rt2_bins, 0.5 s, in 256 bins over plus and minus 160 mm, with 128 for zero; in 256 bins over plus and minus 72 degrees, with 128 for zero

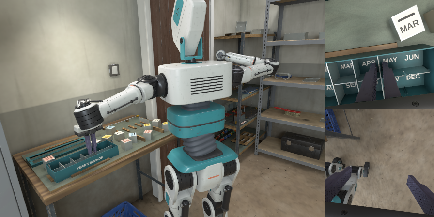R 288 -330 219, 0 0 -100, 0 -100 0, 128. L 203 518 43, 0 0 -100, 40 -92 0, 14. Base. Camera -864 523 566, 89 -34 -29, -37 -93 -6

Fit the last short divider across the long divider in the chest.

0 128 128 128 128 128 128 0 152 104 170 128 128 128 222 128 128 128
